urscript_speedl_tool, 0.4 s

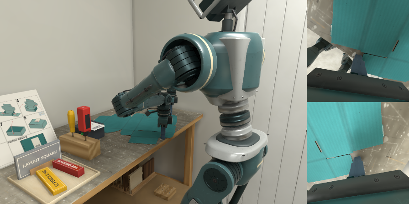R 121 495 1506, -1 100 0, 16 0 99, 0. L 52 494 1103, -1 100 -1, 15 1 99, 0. Base. Camera 507, 0 27 96, 100 0 0

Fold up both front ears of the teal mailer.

speedl(in_tool([-0.001, -0.006, -0.006, 0.00, 0.00, 0.00]), a=5) # right
rq_move(255) # right
speedl(in_tool([0.000, 0.007, -0.006, 0.00, 0.00, 0.00]), a=5) # left
rq_move(255) # left
set_base([0.000, 0.000, 0.000])
